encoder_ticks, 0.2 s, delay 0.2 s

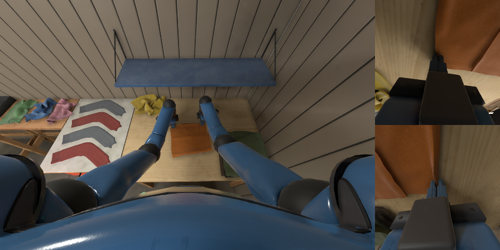R joints -11 36 50 0 -89 -89, 617 -111 15, -4 -1 -100, 98 17 -5, 6. L joints -12 29 62 1 -94 -69, 587 109 15, -5 -1 -100, -98 -17 5, 3. Torso joints 682. Base. Head 0 58. Camera 98 0 814, 53 0 -85, 0 -100 0
1923,2459,2619,2048,1036,1036,6,1917,2383,2750,2058,980,1265,3,682,0,0,2048,2048,2707

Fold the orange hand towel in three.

1923,2452,2630,2048,1033,1036,8,1916,2376,2759,2057,980,1266,1,682,0,0,2048,2049,2707
